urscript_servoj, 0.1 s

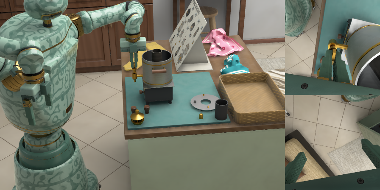R joints 48 147 -24 137 163 -87 35, 268 -392 285, 0 0 -100, 0 100 0, 110. L joints 109 47 -80 125 142 -121 49, 421 173 197, 0 -2 -100, 95 32 -1, 5. Torso joints 213. Base. Camera 935 -1415 1024, -25 82 -51, 96 27 -4
servoj([0.8312, 2.5652, -0.4204, 2.3936, 2.8490, -1.5132, 0.6174]) # right
rq_move(0) # right
servoj([1.9016, 0.8186, -1.4023, 2.1811, 2.4860, -2.1170, 0.8611]) # left
rq_move(243) # left
set_torso([0.213])
set_base([0.000, 0.000, 0.0000])

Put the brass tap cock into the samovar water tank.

servoj([1.8873, 0.8189, -1.4033, 2.1864, 2.4680, -2.1102, 0.8593]) # left
rq_move(255) # left
set_base([0.000, 0.000, -0.0004])
